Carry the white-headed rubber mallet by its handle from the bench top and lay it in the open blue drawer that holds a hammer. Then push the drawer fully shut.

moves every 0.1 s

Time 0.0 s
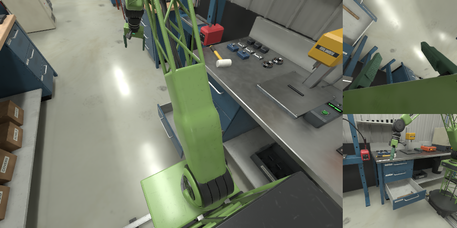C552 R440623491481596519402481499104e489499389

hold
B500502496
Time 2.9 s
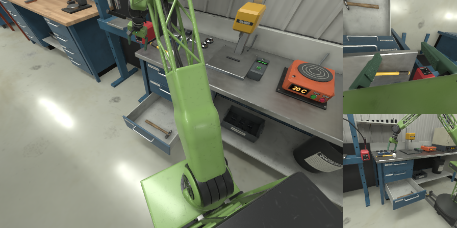C552 R443625501480596519407475528104e491504396

R508504520497517505500
R508504520497517504500
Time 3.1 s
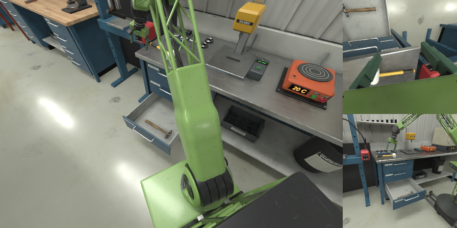C552 R445626505478596520413472540104e492506399

R507505520497517504500
R508505520497517505500
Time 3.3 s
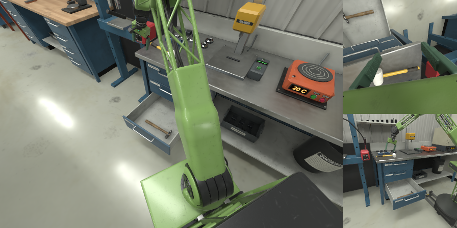C552 R446627508478596520418471549104e493509402

R509504520497518505500
R508505520496518505500
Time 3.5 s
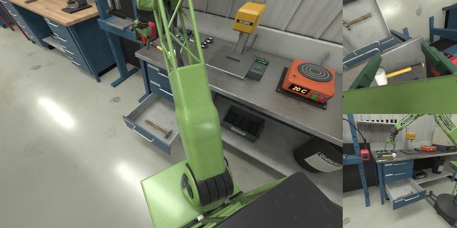C552 R449628514477595521429469563104e494511405

R506506520496517505500
R507505520497517504500
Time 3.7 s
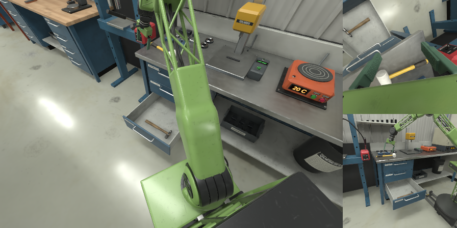C552 R450629518476595520439469573104e495514408

R508504520497517504500
R508505520497517505500
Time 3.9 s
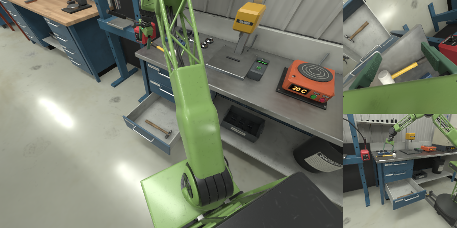C552 R451630522476595521447469579104e496517411

R508505520497517505500
R507505519497517504500
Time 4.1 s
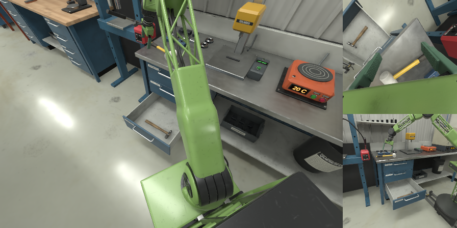C552 R454631527475594522462470588104e497520413

R507506520497517504500
R508505521497517505500
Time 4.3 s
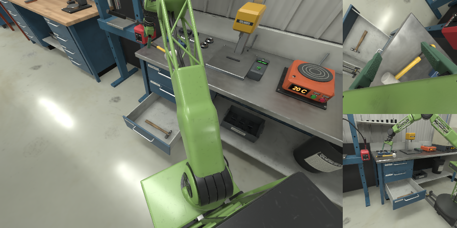C552 R455632531476594523475471592104e498523416

R508505520497517505500
R507506520497517504500
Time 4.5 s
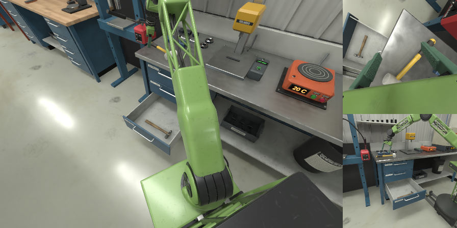C552 R457633536475594524489473596104e499526419

R507505520497517504500
R507506520497517505500
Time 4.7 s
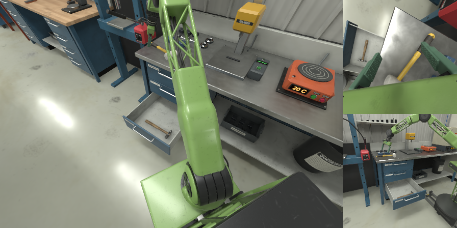C552 R459635540475594525502475597104e499529422

R507506520497517505500
R507506520496517505488
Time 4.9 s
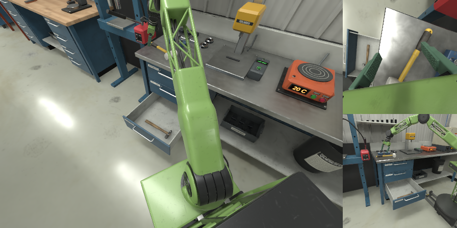C552 R460636545475593526516478596104e500533424

R507507520496517505500
R507507520497517504479
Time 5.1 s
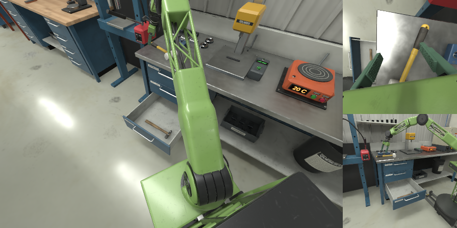C552 R462637549475593526529482594091e501537427

R507507519497517504500
R506507520497517505484
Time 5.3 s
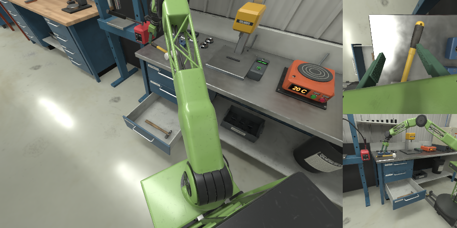C552 R463639553475593527542485590081e502541430

R507507521497517505500
R506507520497517504483
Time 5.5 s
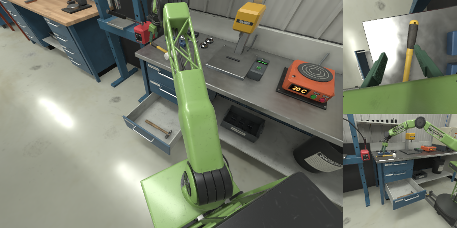C552 R465640558475593527554489584068e502545433

R506508519497517504500
R505509519497517505484
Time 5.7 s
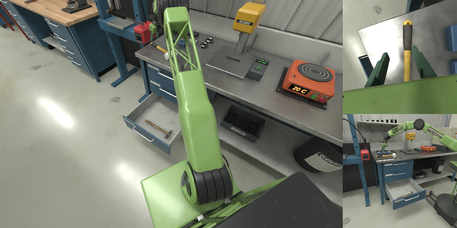C552 R466642562476593528564493576057e503550436

R505508517497515504500
R503507513498511503500
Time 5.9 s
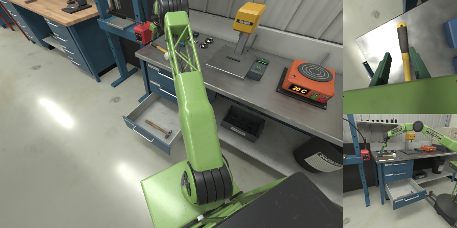C552 R467644566477593528573498568045e503555438

R501505508499507502500
R500503505500505501500
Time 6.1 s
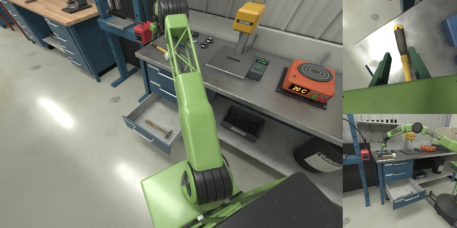C552 R467645568477593529577500564045e503558440

R500501502
hold
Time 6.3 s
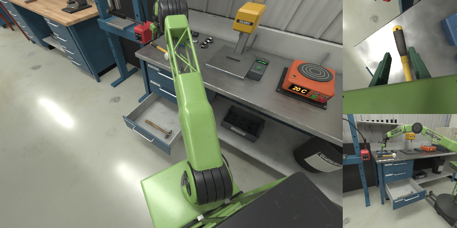C552 R467645568477593530578500562045e503558440

hold
R499504502
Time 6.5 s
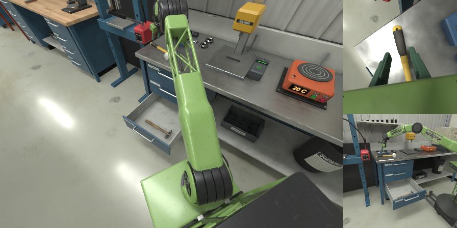C552 R467645569477593530578499562045e503558440

R497508505
R495516508
